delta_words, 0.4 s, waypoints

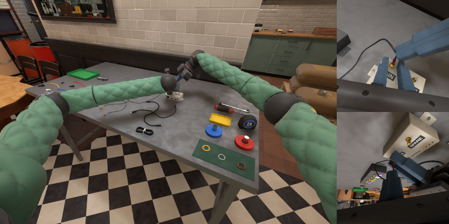R 33 377 825, -67 74 -2, 20 15 -97, 0. L 22 417 819, 11 57 81, 99 -1 -13, 18. Camera 464, 0 59 81, 100 0 0

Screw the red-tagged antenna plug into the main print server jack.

R away 1 L right 1 near 1 ccw 15 close 18
